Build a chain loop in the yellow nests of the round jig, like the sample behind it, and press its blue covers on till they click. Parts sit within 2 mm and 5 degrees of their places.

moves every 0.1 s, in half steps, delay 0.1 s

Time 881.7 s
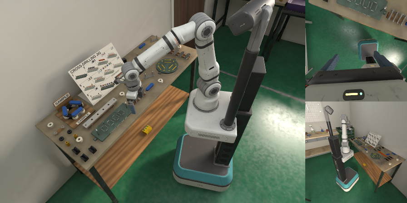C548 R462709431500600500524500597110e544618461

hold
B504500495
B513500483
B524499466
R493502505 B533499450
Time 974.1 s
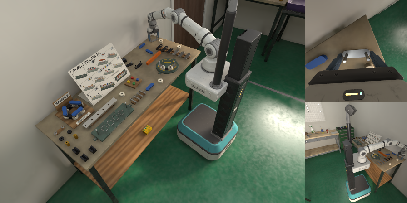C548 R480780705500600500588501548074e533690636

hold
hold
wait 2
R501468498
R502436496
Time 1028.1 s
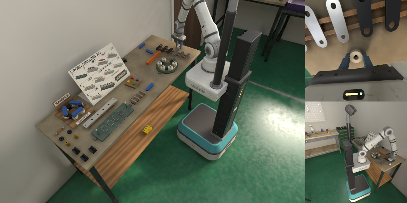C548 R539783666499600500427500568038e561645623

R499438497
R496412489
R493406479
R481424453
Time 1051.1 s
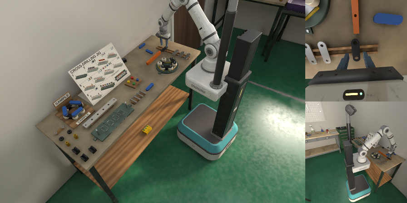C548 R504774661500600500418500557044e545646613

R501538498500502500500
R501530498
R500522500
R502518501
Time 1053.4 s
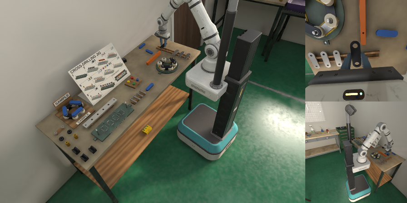C548 R501762642500600500419499559029e548635599

R484506387
R485506390500502500500
R486504397499504502500
R487504409
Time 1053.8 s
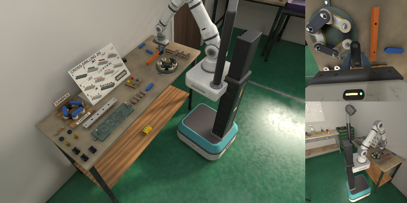C548 R498764619500600501420499560029e546631588

R491502433
R494502457498500499500
R496504480
R498508495
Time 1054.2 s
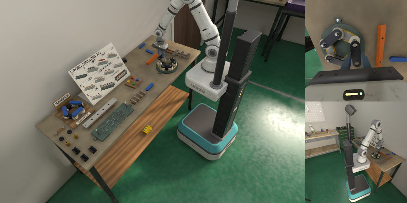C548 R497764609500600500420500561029e545630583

R500506500
hold
hold
hold
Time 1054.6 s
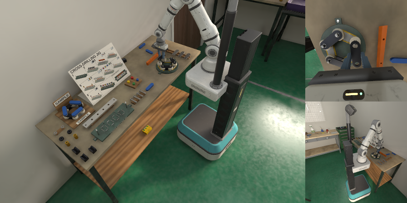C548 R497765609500600500420500561029e545631584

hold
R500518500
R499534497
R499538497
R501528498502500501500
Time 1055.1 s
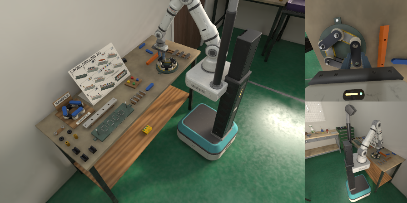C548 R497771609500600500420500561029e541633585

R503518499
R500512500
R500508500
R500502500
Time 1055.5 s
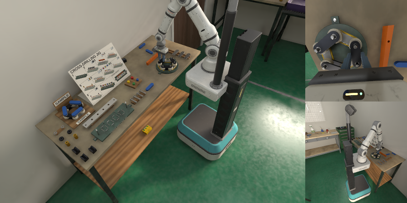C548 R497774609499600500420499561029e539635586

hold
hold
R500500500500500500510
hold
hold
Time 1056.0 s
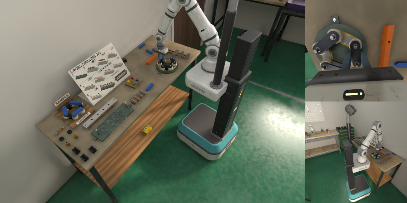C548 R497774609499600500420499561030e539635586

hold
hold
hold
R503468504
R508440511500500500505
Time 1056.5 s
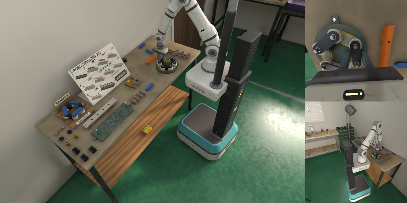C548 R497772609500600500420499561039e541634586

R533444536500498500500
R560472563
R575496584498498499500
R578502587500498500500
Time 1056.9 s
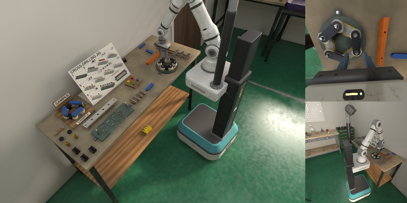C548 R505764618499600500420499560044e551629589

R578504585
R577506584501498498500
R572514580
R562522568501498498500
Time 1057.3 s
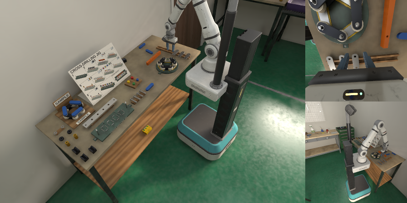C548 R523766637499600499419500559044e557630598

R541526547
R523524527
R508518511
R504512502
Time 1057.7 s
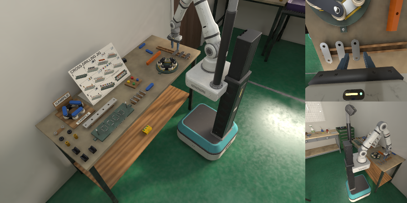C548 R529770644500600500419500558044e558633604

R500506500
hold
hold
hold
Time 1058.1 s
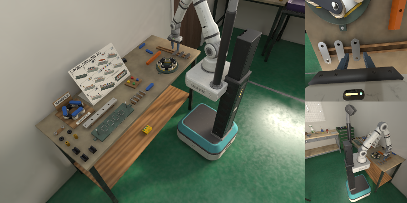C548 R529772644500600500419500558044e558634605

R501518498
R500534500
R500540500
R500532500
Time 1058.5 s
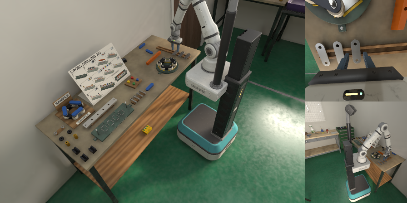C548 R529777644500600500419500558044e555637608

R501522498
R500516500
hold
R500504500
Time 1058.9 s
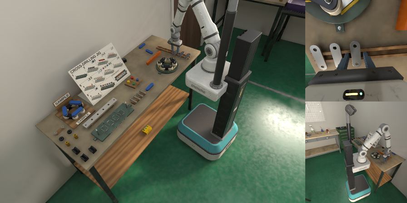C548 R529781644500600500419500558044e554639610

R500502500500498500476
hold
hold
hold
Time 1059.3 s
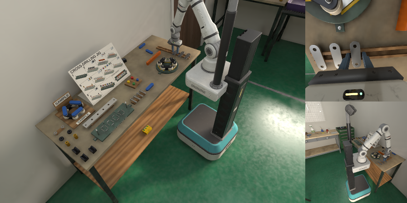C548 R529781644500600500418500557030e554639611

hold
hold
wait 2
R500470500
R499438497
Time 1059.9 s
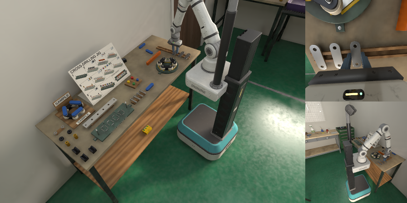C548 R528777644500600500418500558029e554638609

R493412488502494501500
R486410475500486500500
R471436459500476500500
R462470446500468500500
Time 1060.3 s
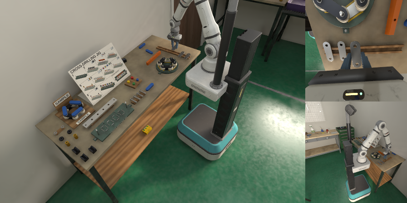C548 R525763639500600501413499550029e560629597

R457494439500462500500
R456500436498462499500
R457502437497462501500
R457502437499462502500
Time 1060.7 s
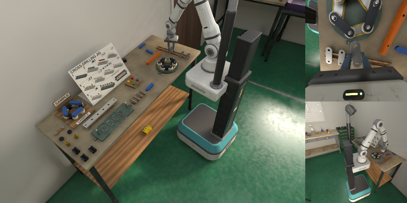C548 R516762625500600500402500521029e557627590

R457504437500462500500
R456504436500462500500
R456504436500462500500
R457502437500462500500
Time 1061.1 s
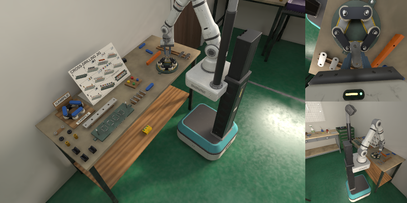C548 R506763612500600501400500494029e552627584

R457502437498462499500
R457502437497464501500
R461502443499466502500
R467500450499470502500
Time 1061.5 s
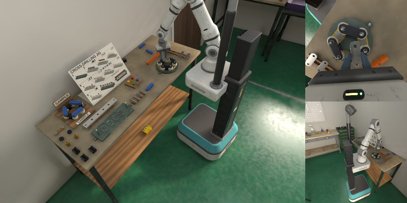C548 R498764599500600500405500469029e547628579

R476500464500478500500
R483502476500488500500
R492504489500494500500
R497506496
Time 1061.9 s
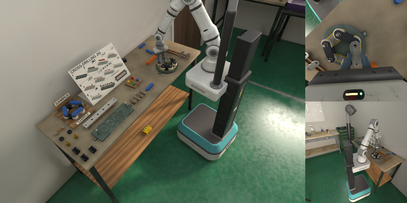C548 R495764595500600500408500461029e545629576

R502506501
hold
hold
R500498500
hold
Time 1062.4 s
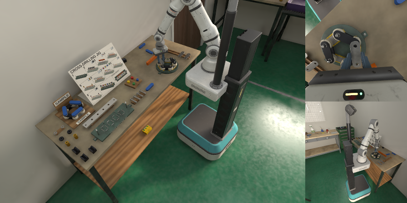C548 R495765595500600500408500461029e544629577

hold
R500510500
R500520500
R500522500
R500516500
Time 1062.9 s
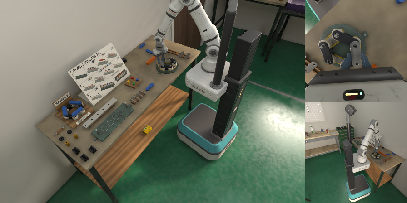C548 R495768595500600500408500461029e542631577

R501512498
R500512500
R500514500
R500516500
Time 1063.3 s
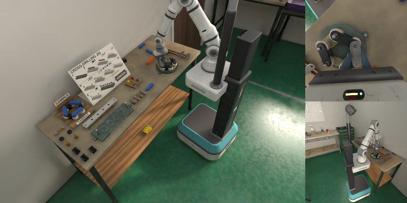C548 R495771595500600500408500461029e540632578

R500510500
R500504500
hold
hold
R500500500500500500510
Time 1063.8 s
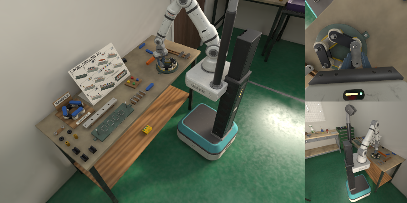C548 R495772595500600500408500461029e539633579

hold
hold
hold
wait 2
R504470502
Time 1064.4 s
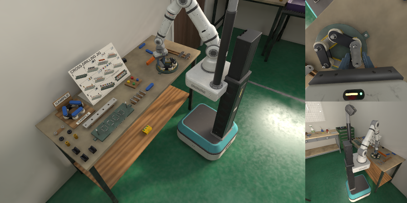C548 R495772595500600500408500461039e539633579

R509446504500504500505
R532450516499516502500
R555476529500530500500
R568494538498536499500
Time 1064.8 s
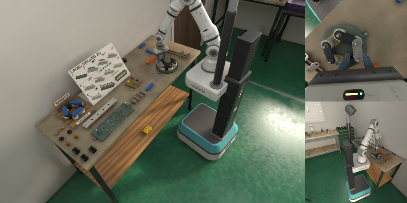C548 R500764597499600500405499468044e548627578

R570500539498538499500
R571502537500536500500
R568504538503536499500
R568504538501536498500
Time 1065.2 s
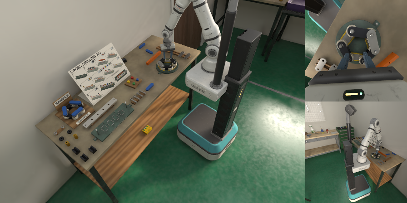C548 R514764605499600499400499494044e555625582

R568502538500538500500
R569502536500538500500
R569502536501536498500
R568502538501536498500
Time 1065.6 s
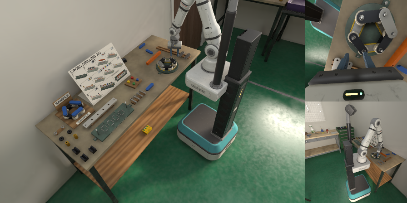C548 R528765613499600499402499521044e562624585

R570502539500536500500
R571502537500536500500
R568504538501536498500
R563512535501532498500
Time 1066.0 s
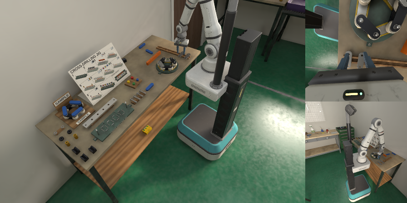C548 R542765621499600500411499545044e569623589

R558522531500524500500
R542524523500514500500
R524520514
R508516506
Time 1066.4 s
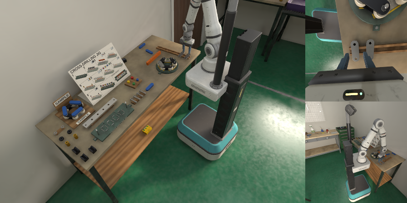C548 R553770627499600499419499558044e571625596

R502512501
R500506500
hold
R500500500
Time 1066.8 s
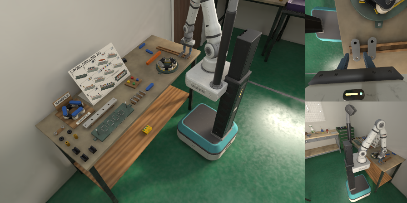C548 R553772627499600500419500558044e570626598

hold
hold
R500516500
R500534500
R500538500
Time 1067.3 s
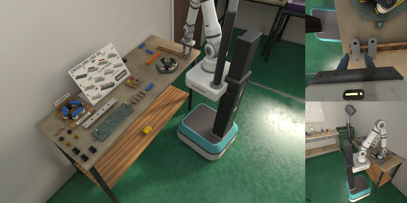C548 R553776627499600500419500558044e568628601

R500530500
R500522500
R500516500
R500510500
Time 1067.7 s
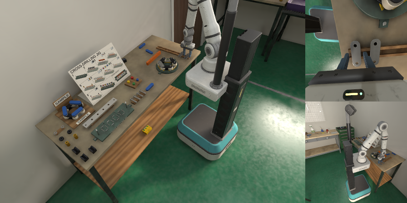C548 R553780627499600500419500558044e565632606

hold
hold
R500500500500500500476
hold
hold
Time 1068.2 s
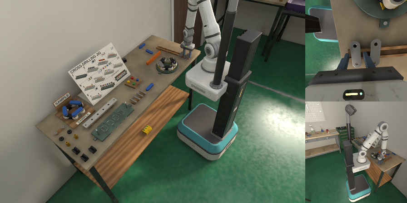C548 R553781627499600500419500558044e565632607

hold
hold
hold
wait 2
R500470500
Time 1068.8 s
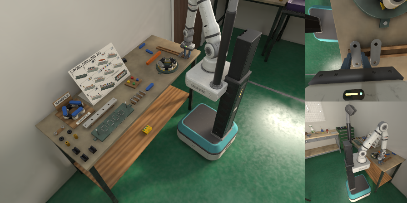C548 R553781627499600500419500558029e565632607

R498440499
R488416488
R476414472
R454438453
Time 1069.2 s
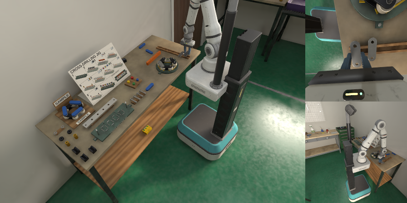C548 R552768625499600500419499558029e572623591

R436470435500502500500
R425496425
R423504422498504499500
R423506422
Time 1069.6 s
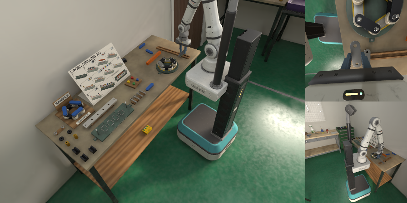C548 R539762612500600501419499559029e568621581

R423506425
R430506430499502502500
R440506437
R456504454
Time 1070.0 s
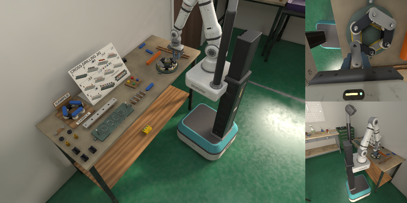C548 R524763597500600501420500560029e560622575

R471504472497502501500
R486506487
R495508496
R500506500
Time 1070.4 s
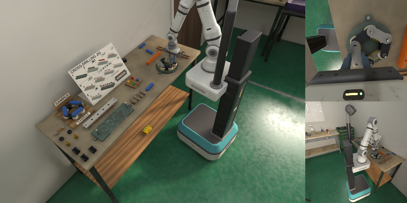C548 R519765592500600500421500561029e557623575

hold
hold
hold
hold
R500510500
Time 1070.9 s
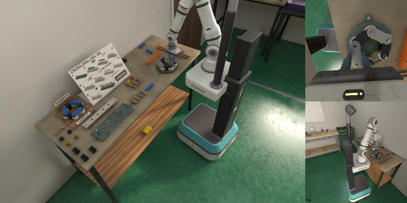C548 R519765592500600500421500561029e557623575

R502520501
R500520500499498502500
R500514500
R502512501
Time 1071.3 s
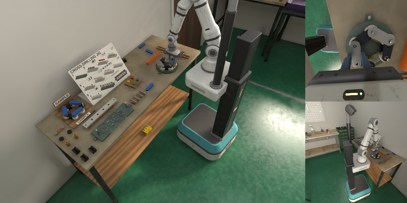C548 R519769592499600499420500560029e553625577

R500514500
R500516500
R500518500
hold
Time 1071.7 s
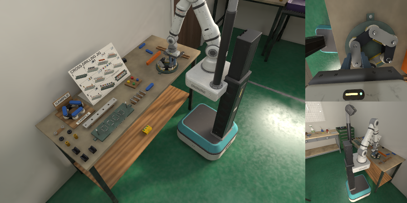C548 R519772592499600499420500560029e550627578

hold
hold
R500502500500500500510
hold
hold
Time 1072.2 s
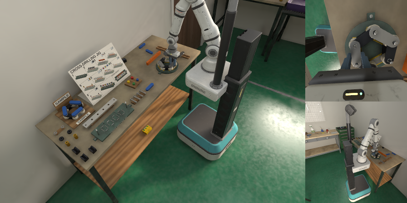C548 R519773592499600499420500560037e549627579

hold
hold
hold
R504468506500500500505
R510442516
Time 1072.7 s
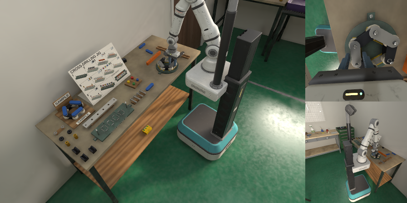C548 R519772592499600499420500560039e552626578

R527450549502500501500
R543480581
R548500602501498498500
R553504606501496498500
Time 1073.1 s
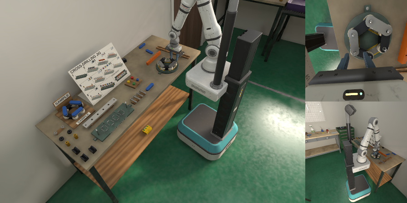C548 R525764604499600500420499560044e561623581

R554506604
R553508602
R549516595501498498500
R543522581
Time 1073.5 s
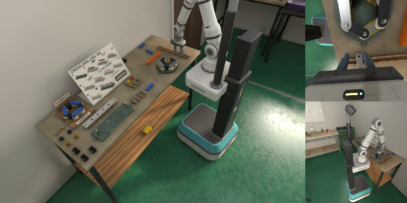C548 R536766625499600499419500559044e565625593

R530526557
R515524534
R506520514
R502512505
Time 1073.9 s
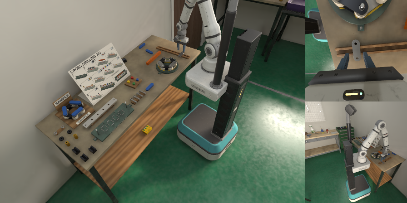C548 R541771635500600499419500558044e564629601

R500506500
hold
hold
R500500500
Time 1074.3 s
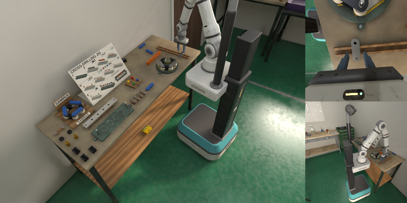C548 R541772636500600500419500558044e564630601

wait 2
R500516500
R500532500
R500538500500498500500
R500530500
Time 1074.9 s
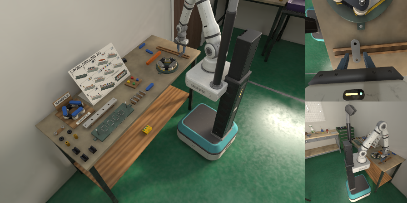C548 R541776636500600500419500558044e561632605

R503522499
R502516501
R500510500
hold
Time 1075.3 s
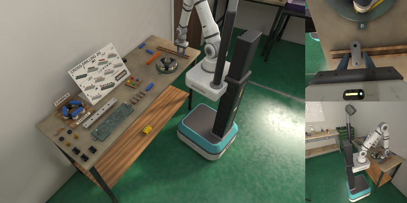C548 R541781636500600500418500558044e559635608

R500500500500500500476
R500500500
hold
hold
